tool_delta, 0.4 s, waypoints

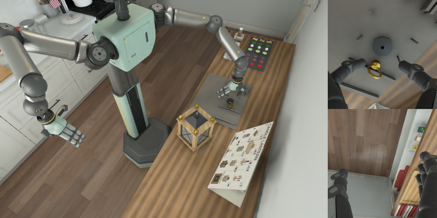R -491 764 438, 0 100 0, 97 -1 -25, 126, tips 0 -75 145, 23 74 147, 0 74 147, -23 74 147. L 431 1107 940, 1 100 0, 100 -1 -2, 57, tips 0 38 136, 23 -103 129, 0 -36 137, -23 -103 129. Base. Camera 1188, -5 80 60, 100 6 0

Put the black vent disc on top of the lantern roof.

R500499500500500500500m500500500r500500500 L504500569500499500501t500501500i500500500m500500500r500500500 B500500500
